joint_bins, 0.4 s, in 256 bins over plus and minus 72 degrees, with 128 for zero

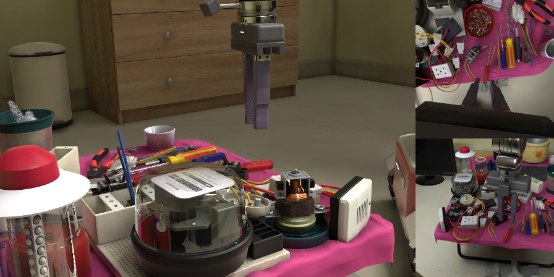R joints -29 95 52 0 33 -1, 587 311 97, 0 0 -100, 50 -87 0, 30. Camera 461 1158 307, 24 -93 -27, -97 -24 -3

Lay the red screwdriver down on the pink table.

128 113 145 128 127 128 60
